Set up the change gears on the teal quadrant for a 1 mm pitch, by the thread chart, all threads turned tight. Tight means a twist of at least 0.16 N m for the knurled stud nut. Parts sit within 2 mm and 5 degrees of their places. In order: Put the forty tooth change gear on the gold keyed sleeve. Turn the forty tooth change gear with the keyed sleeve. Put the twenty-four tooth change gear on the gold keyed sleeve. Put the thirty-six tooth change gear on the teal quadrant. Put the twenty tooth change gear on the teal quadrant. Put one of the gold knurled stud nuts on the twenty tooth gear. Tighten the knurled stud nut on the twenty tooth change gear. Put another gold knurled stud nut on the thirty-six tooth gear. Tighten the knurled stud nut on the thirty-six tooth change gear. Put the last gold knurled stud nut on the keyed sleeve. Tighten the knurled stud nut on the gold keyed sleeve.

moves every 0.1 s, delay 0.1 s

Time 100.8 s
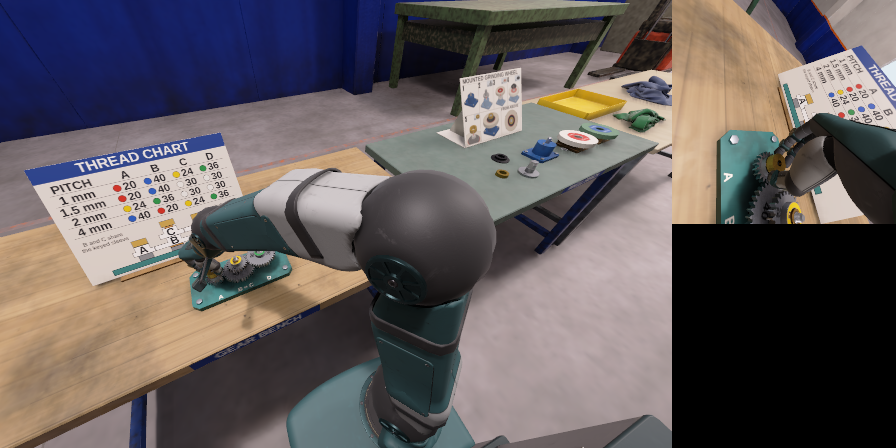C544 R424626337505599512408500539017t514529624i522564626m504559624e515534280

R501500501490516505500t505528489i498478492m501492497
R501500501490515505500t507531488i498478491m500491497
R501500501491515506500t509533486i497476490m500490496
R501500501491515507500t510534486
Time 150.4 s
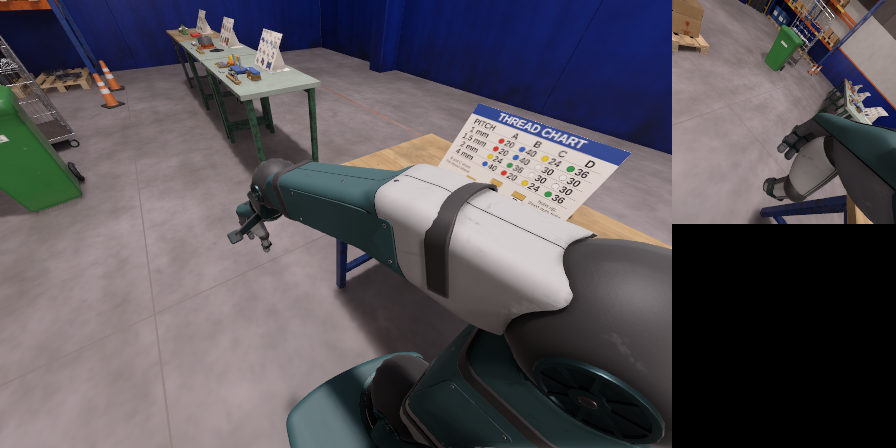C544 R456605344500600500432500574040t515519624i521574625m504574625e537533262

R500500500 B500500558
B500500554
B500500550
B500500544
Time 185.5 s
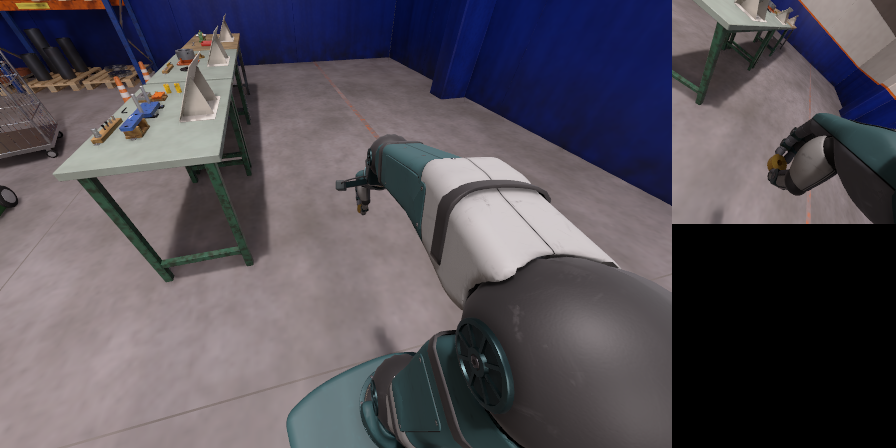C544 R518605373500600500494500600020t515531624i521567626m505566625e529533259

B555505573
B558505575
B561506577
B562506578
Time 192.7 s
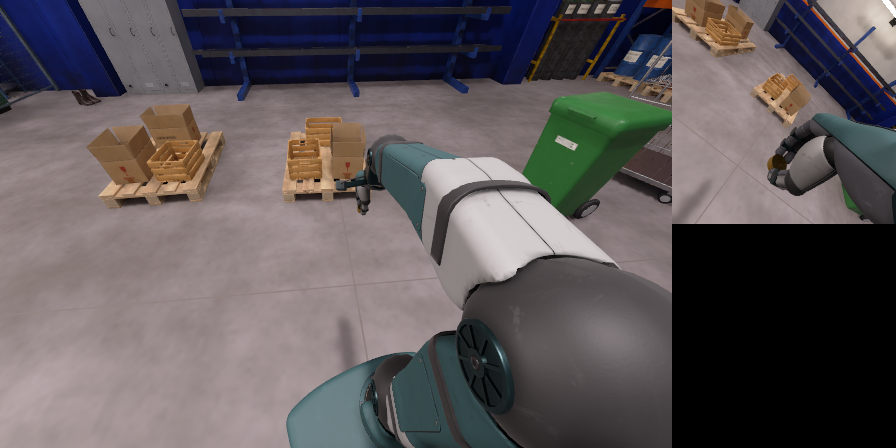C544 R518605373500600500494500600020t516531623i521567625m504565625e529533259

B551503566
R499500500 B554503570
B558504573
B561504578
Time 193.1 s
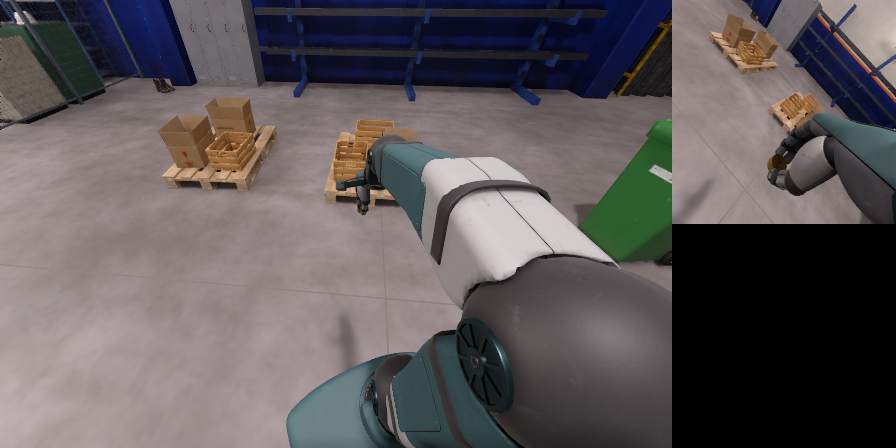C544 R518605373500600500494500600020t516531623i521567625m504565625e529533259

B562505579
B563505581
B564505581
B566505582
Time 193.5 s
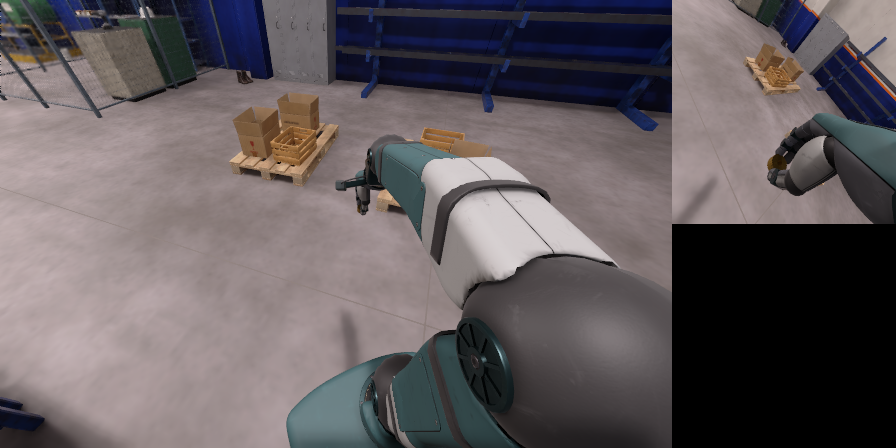C544 R518605373500600500494500600020t516531623i521567625m504565625e529533259

B566506583
B566506584
B566506581
B565505579
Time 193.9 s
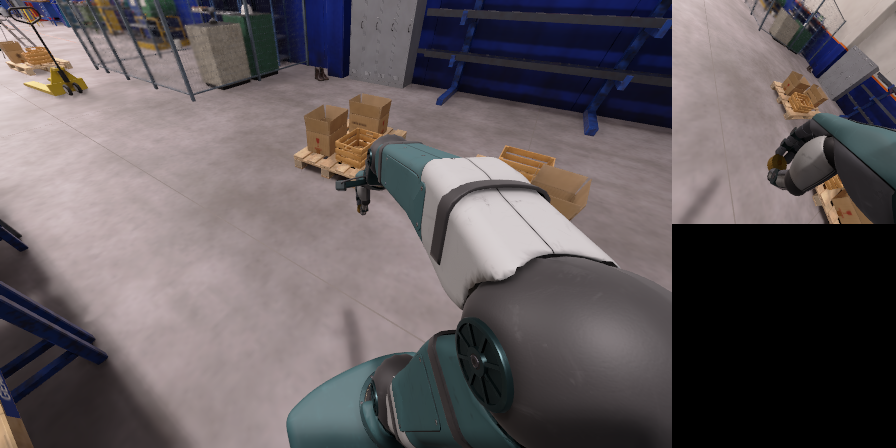C544 R518605373500600500494500600020t516531623i521567625m504565625e529533259

B563505578
B561505576
B559505573
B556505569
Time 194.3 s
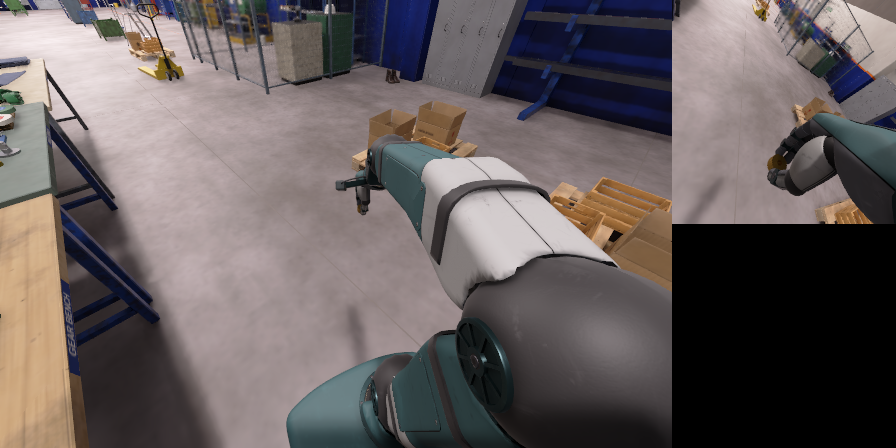C544 R518605373500600500494500600020t516531623i521567625m504565625e529533258

B553504566
B549504560
B546503557
B542503551
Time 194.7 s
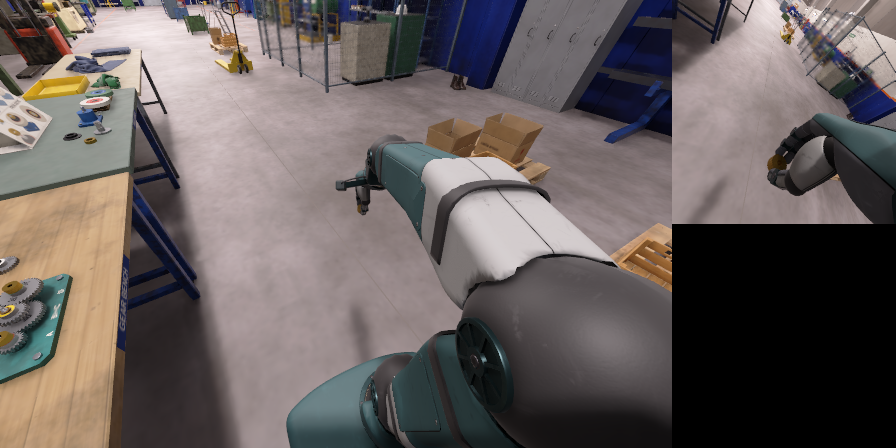C544 R518605373500600500494500600020t516531623i521567625m504565625e529533258

B538503547
B533502540
B528502532
R501499499 B524502527
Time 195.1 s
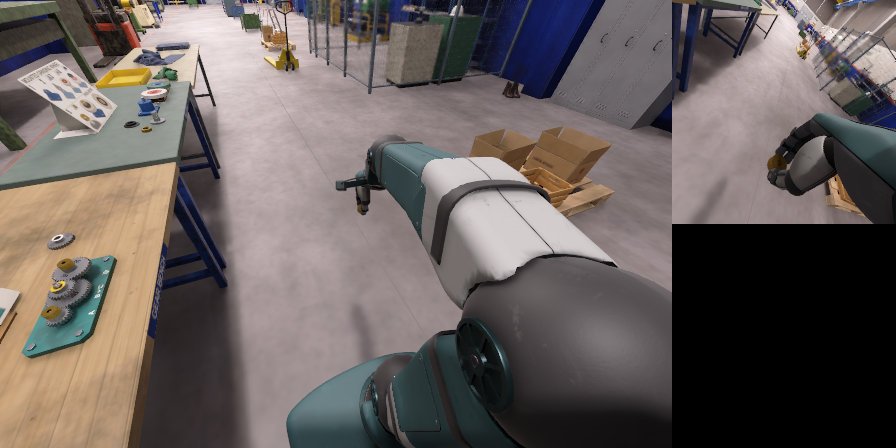C544 R518605373500600500494500600020t516531623i521567625m504565625e529533259

B519501519
B513501512
Rt502512497m500498500 B507501508
B504501504
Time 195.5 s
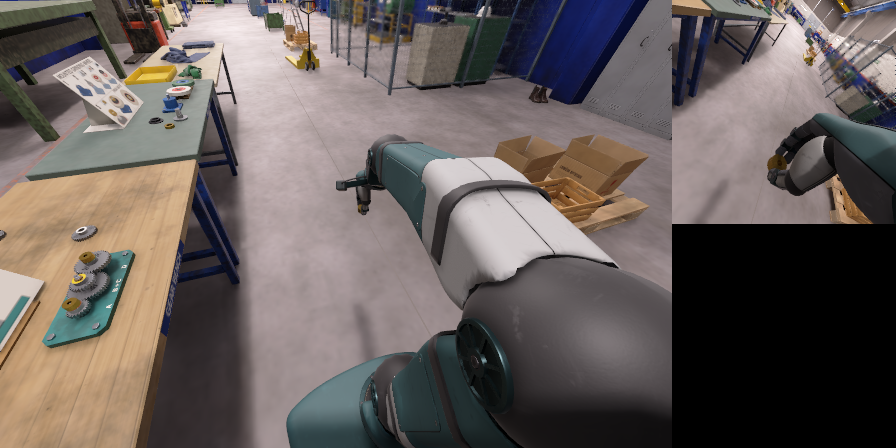C544 R518605373500600500494500600020t516531624i521567625m504566625e529533258

B508501502
B520501501
R500501502 B533501498
B544500493
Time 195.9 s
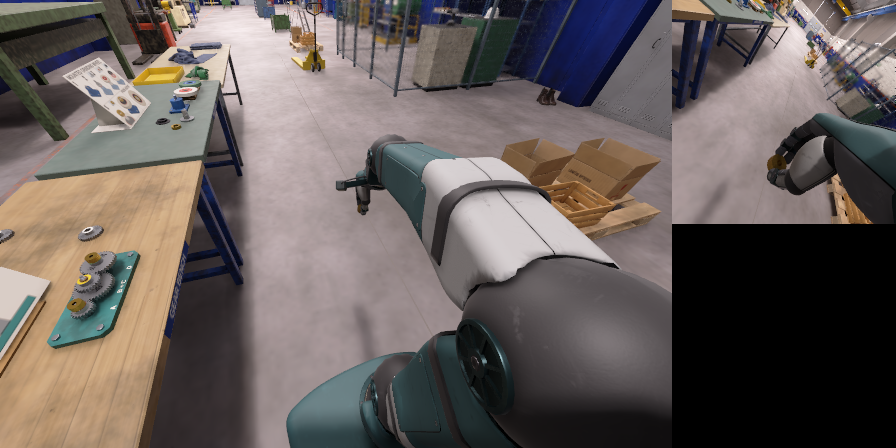C544 R518605373500600500494500600020t516531624i521567625m504565625e529533259

R500500501 B553500492
B559500492
B561499492
B559499492
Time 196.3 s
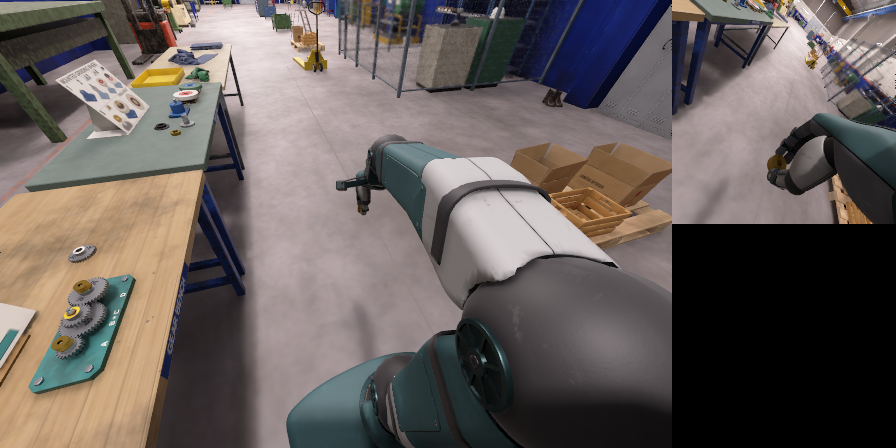C544 R518605373500600500494500600020t516531624i521567625m504565625e529533258

B555499494
B548499495
B537499496
B525499497
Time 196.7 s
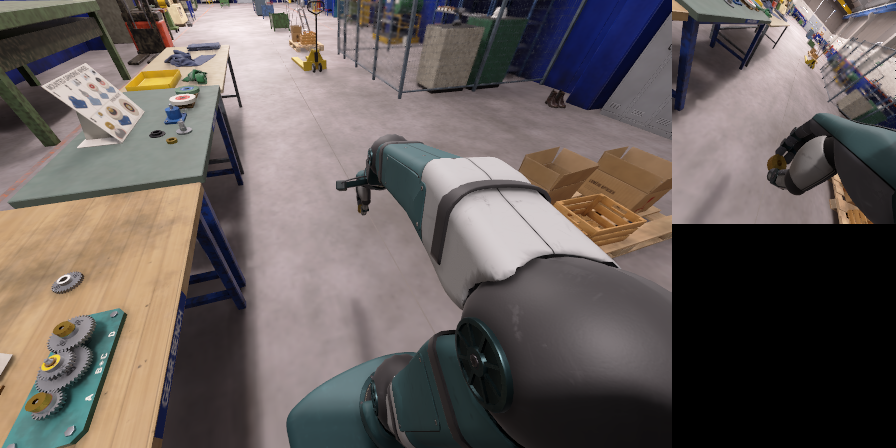C545 R518605373500600499494501600020t516531624i521567625m504565625e530533258

B512499497
B505499503
B506499514
B512499526
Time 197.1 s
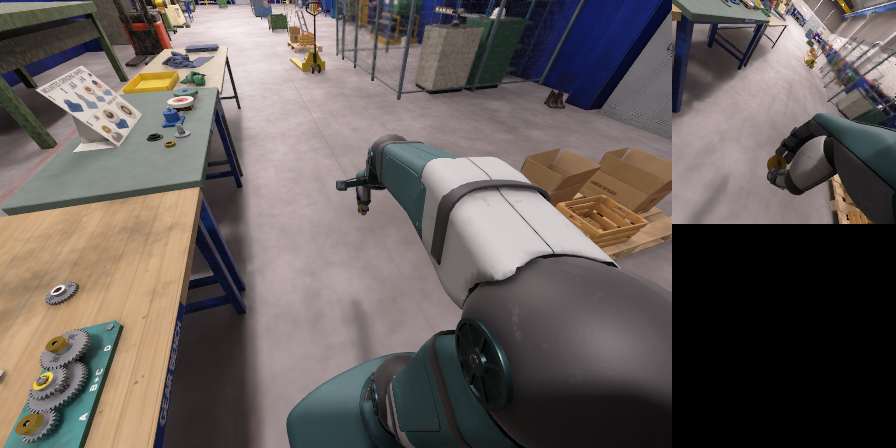C544 R518605373500600500494500600020t516531624i521567625m504565625e529533259

B519499536
B525500545
R499500500 B529500555
B533501561
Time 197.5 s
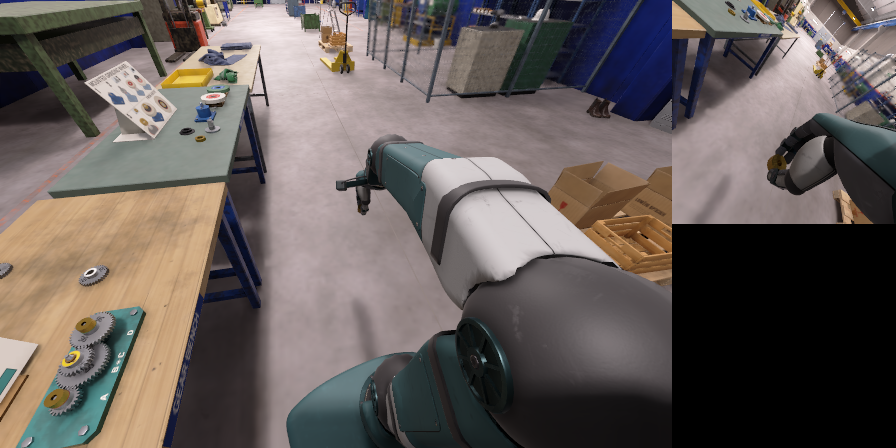C544 R518605373500600500494500600020t516531624i521567625m504565625e529533259

B537501568
B540502573
R499500500 B542502578
B543502578
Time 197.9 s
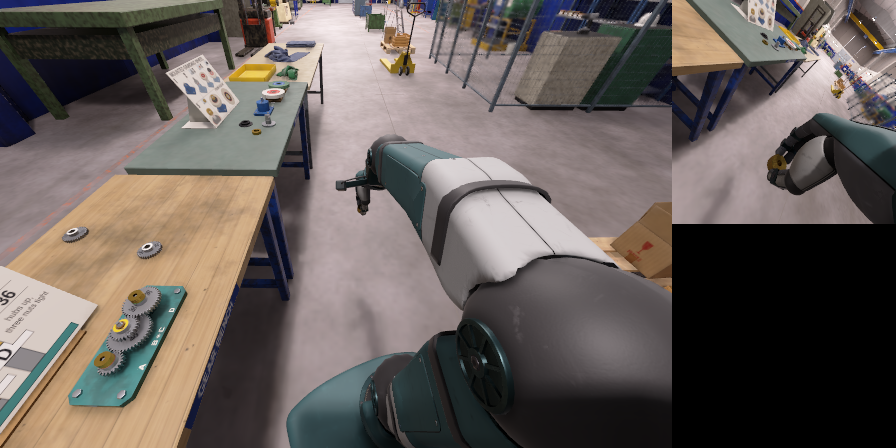C544 R518605373500600500494500600020t516531624i521567625m504565625e529533258

B543502580
B543503580
B542503578
B540502573
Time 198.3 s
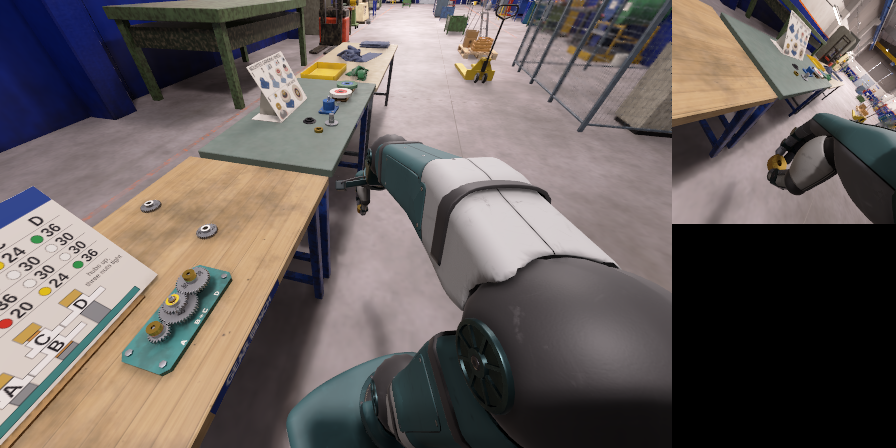C544 R518605373500600500494500600020t516531624i521567625m504565625e529533258

B537502567
B533502561
B528502553
B524501544
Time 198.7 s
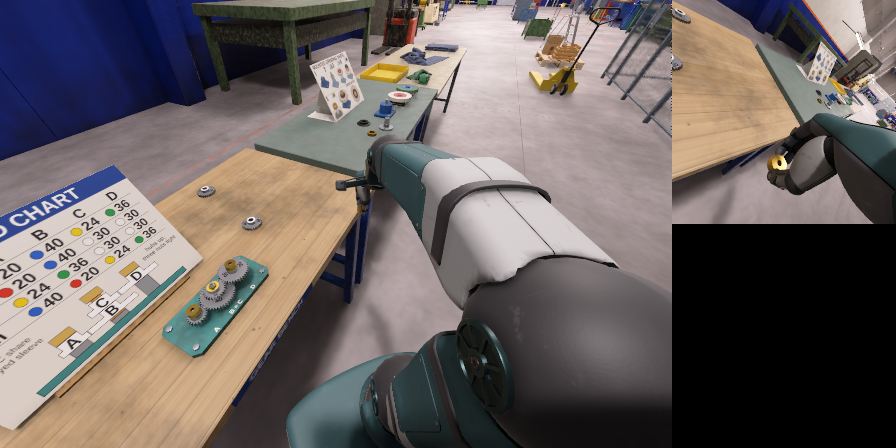C544 R518605373500600500494500600020t516531624i521567625m504565625e529533258

B519501533
R501500500 B513501523
B507500512
hold
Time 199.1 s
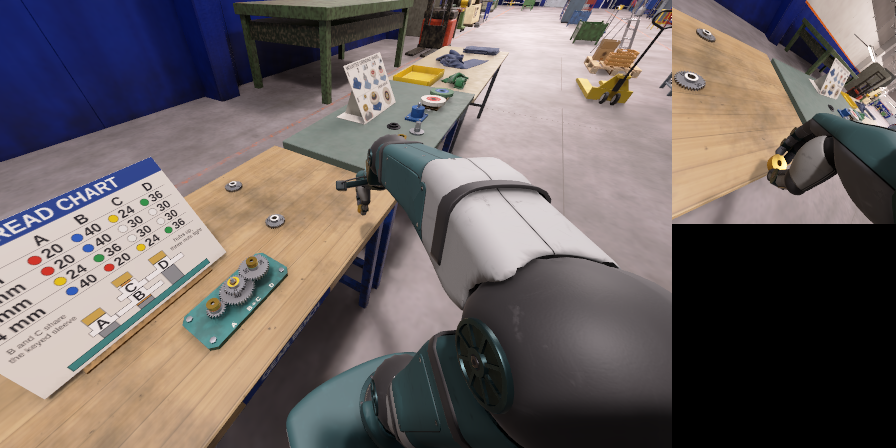C544 R518605373500600500494500600020t516531624i521567625m504565625e529533258

hold
hold
R492500497500497500500 B500500500
R482501493500494500500
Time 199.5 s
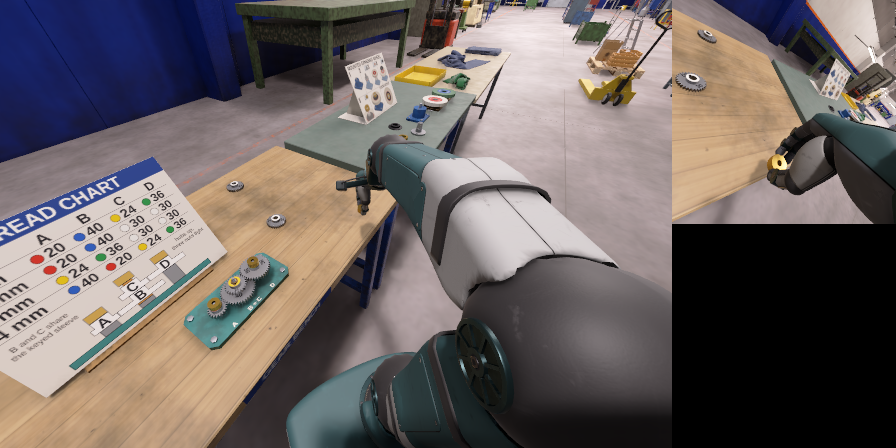C544 R517605373500600500492500600020t516531624i521567625m504565625e529533258

R471502488500492500500
R462502484500489500500t500512496
R455501482500486500500t501513496m500497499
R450502480500485501500t501515495i500488497m500496499
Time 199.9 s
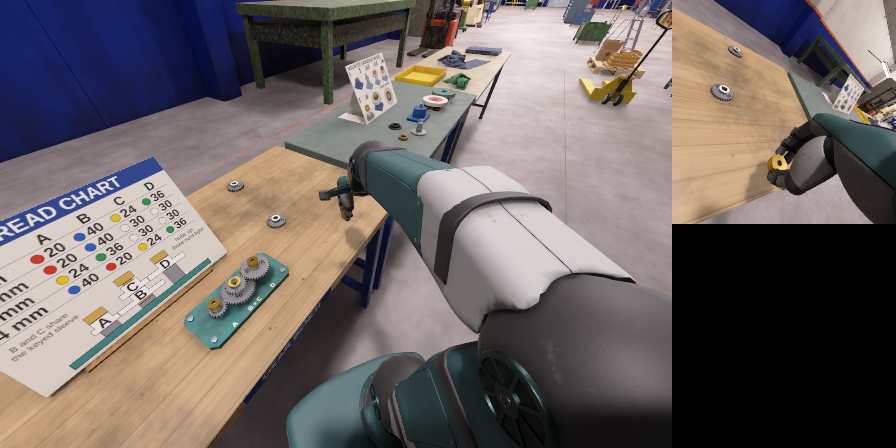C544 R502606366501600500476500597020t515531624i521567625m504566625e532534255

R449503478500485501500t502516494i500487496
R449502477500485501500t502517494
R449502475500485501500m500495498
R449503472500484501500
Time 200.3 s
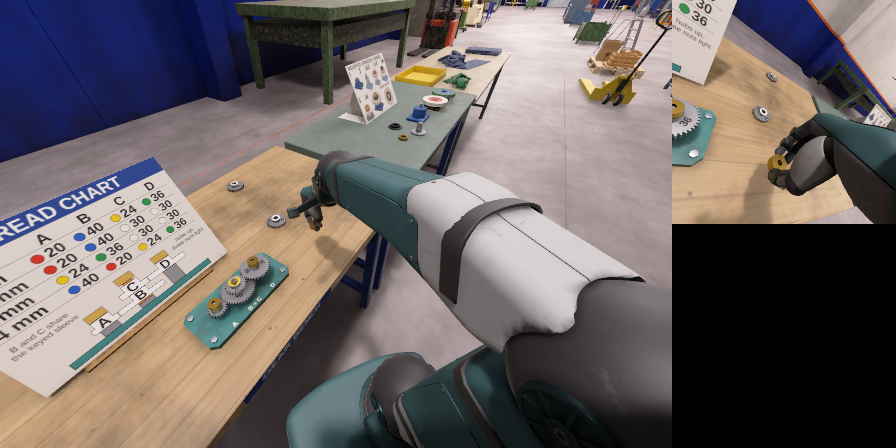C544 R482607357501600500455500589019t515532623i522567625m504565625e536534256

R451502470499484501500
R452502468499485501500
R453503467499485501500
R454503465500484501500
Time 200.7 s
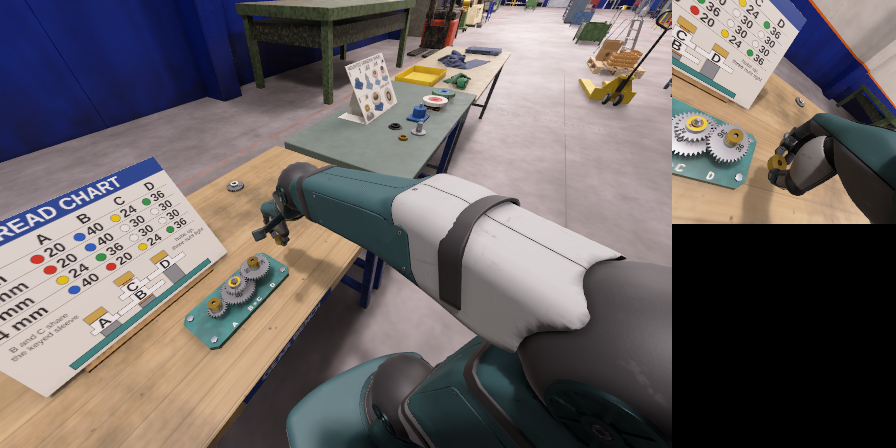C544 R462609345501600500435500576019t515532623i522566625m504565625e538534259

R455502464500485501500
R457502465499486501500
R463505470499488501500
R471509476500491501500
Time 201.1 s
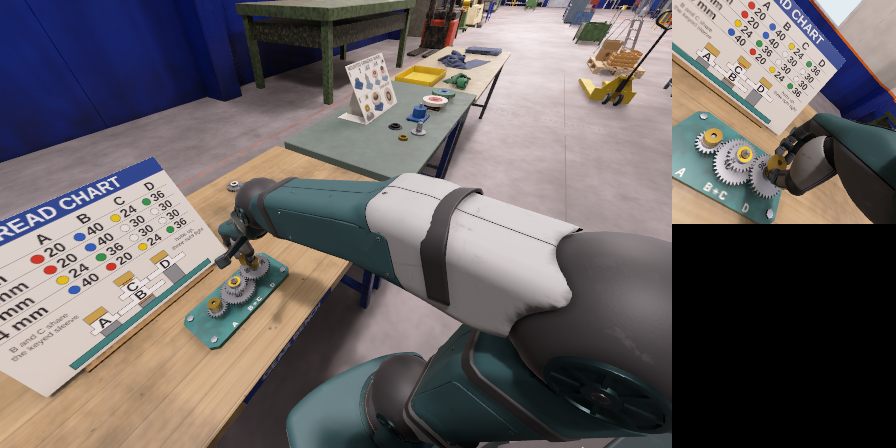C544 R445610332501600500421500561019t515532623i522566625m504565625e537533264

R482512484500495501500
R491512491499498501500
R497508496t502514496i499488497m501497499
Rt502511497i499490497m501498499
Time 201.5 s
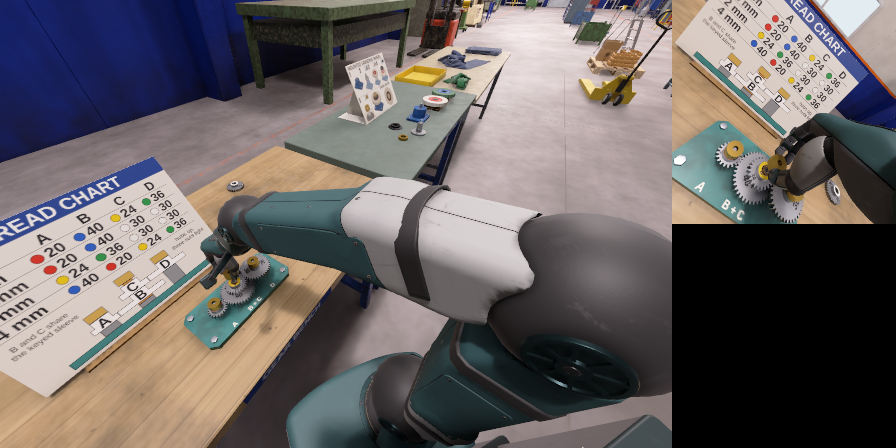C544 R441615328500600500418500557019t515532623i522566625m504565625e535532267

hold
hold
hold
R500504500
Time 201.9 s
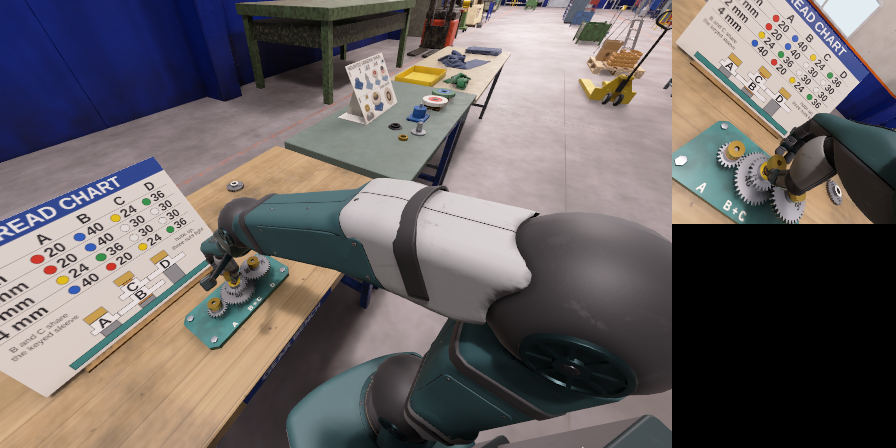C544 R441615328500600500418500557019t515531624i522566625m504565625e535532267

R501509501500500500500
R501510501
R500508501
R500505500
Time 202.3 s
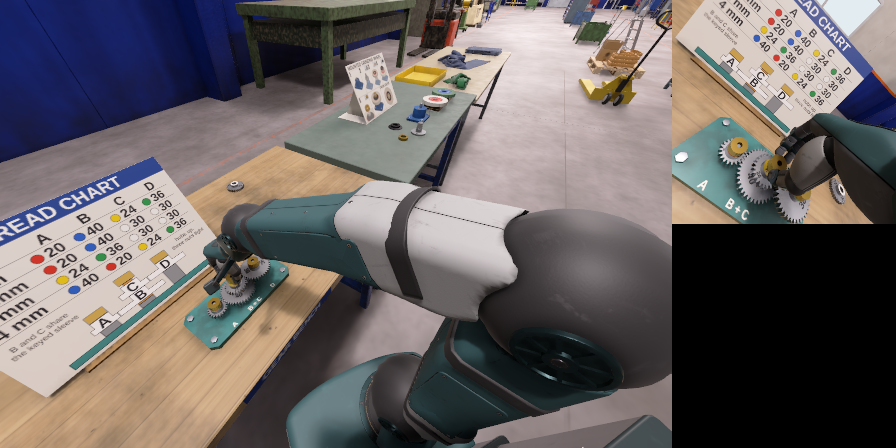C544 R441619328500600500418500557019t515531624i522566625m504565625e534532268

Rt503514496
Rt503515495i499490497m500497499
Rt504517494i499489497m500496499
Rt503514496i499491498m500497499
R500500500t501505499i500497499m500499500
R500499500t500499500i500501500m500501500
R500499500t500497500i500503500m500503500
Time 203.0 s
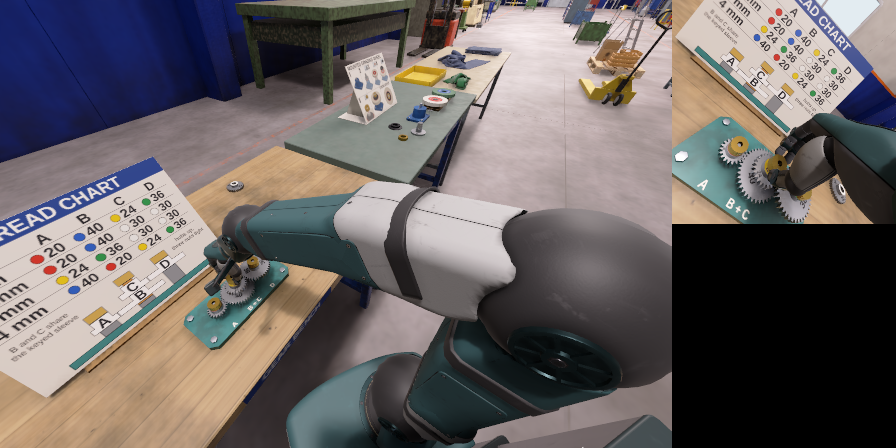C544 R441618328500600500418500557021t515530624i522567625m504566625e534532267

Rt500495500i500505500m500505500
Rt500487500i500511500m500512500
Ri500508500m500509500
Rt500493500i499504500
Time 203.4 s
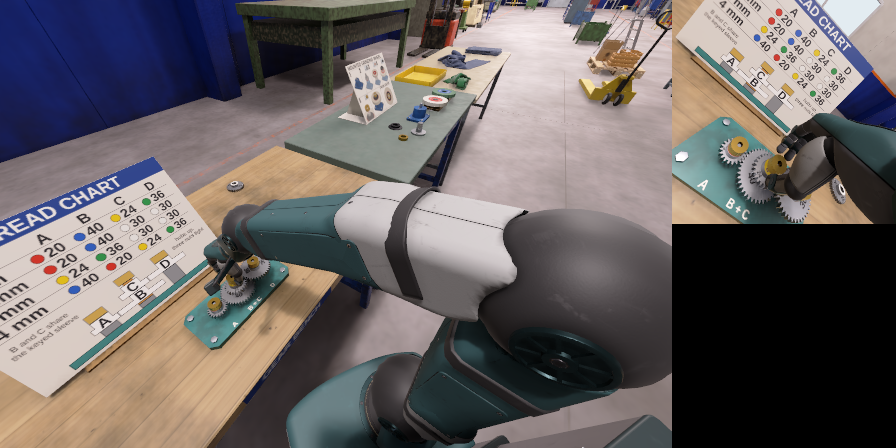C544 R441618328500600500418500557042t515519624i522576625m504576625e534532267

hold
R498500501
R490501503502499503500
R482502505503499505500
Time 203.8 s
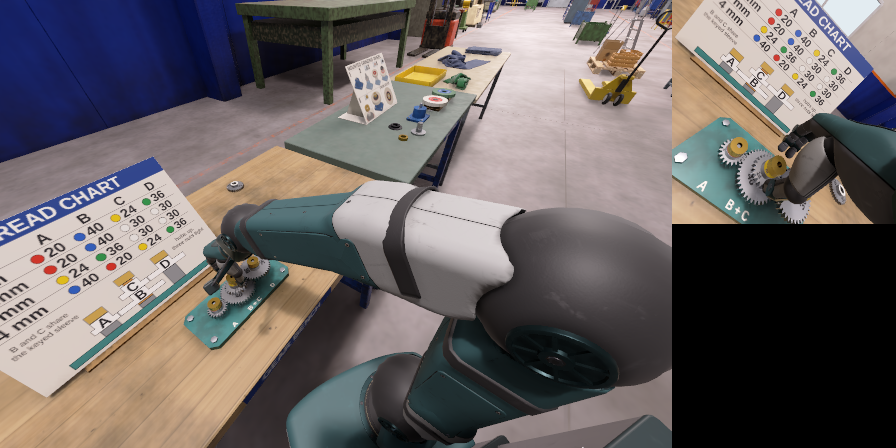C544 R439618328498600501418498557045t515517624i521577625m504577625e533532268

R482501503503498505500
R484499501503498505500
R486500504t501508500
R488501510501500502500t500512500
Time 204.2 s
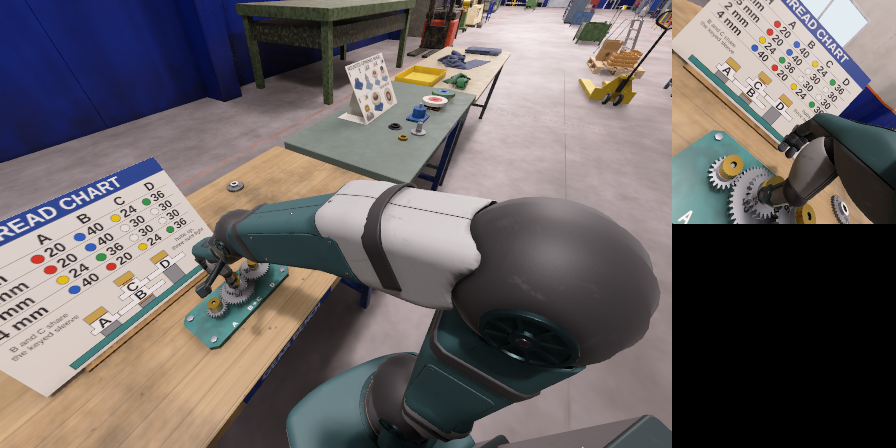C544 R432618330492600505417491555054t518508624i521577625m504577625e529532271

R494501514501501501500t497513500
R500501515501502500500t492513499
R506501512500503500500t490508499
R512501507500503500500t490501500
